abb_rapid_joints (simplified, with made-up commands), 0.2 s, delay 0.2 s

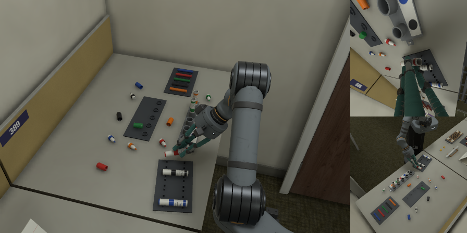R joints 14 46 44 104 34 58 -68, 536 -262 816, 47 35 -81, -57 -58 -58, 25. Torso joints 674. Base. Camera 71 421 1705, 44 -61 -66, -79 -61 3
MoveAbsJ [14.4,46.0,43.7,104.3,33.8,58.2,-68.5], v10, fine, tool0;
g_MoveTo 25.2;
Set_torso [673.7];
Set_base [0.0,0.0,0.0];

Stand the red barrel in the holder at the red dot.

MoveAbsJ [14.7,31.2,40.8,86.0,2.0,56.0,-40.4], v400, fine, tool0;
g_MoveTo 21.5;
